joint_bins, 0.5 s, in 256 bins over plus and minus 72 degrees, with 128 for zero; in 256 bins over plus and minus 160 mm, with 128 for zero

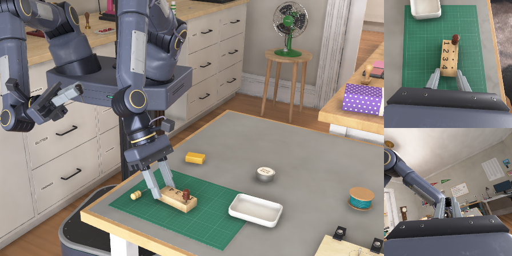R joints -18 79 -7 74 115 96 43, 536 164 1017, 5 86 50, 97 8 -24, 15. L joints -6 57 -31 88 137 -27 98, 550 396 801, 15 45 -88, 95 -32 0, 39. Torso joints 517. Camera 1397 751 1376, -86 -29 -41, -33 94 2

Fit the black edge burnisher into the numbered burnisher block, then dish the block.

128 128 128 128 128 128 128 0 128 118 131 131 127 123 120 0 128
